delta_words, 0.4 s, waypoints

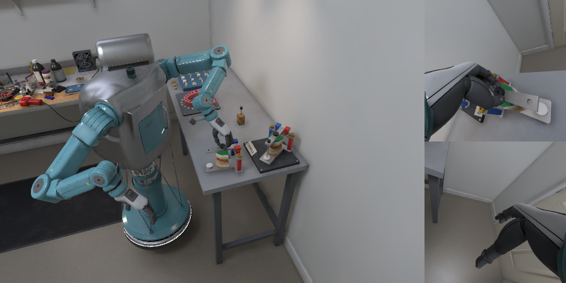R -302 851 593, -8 100 4, 92 9 -39, 96, tips 15 -12 123, 21 106 124, 4 106 125. L 16 821 941, 0 100 1, -87 0 49, 19, tips 16 -31 124, 23 -66 125, 6 -64 125. Base. Camera 963, -2 65 76, 100 4 0

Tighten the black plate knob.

R right 0 L away 1 cw 42 tipleft 1 close 15t500482494i499509497m500507497 B500500500
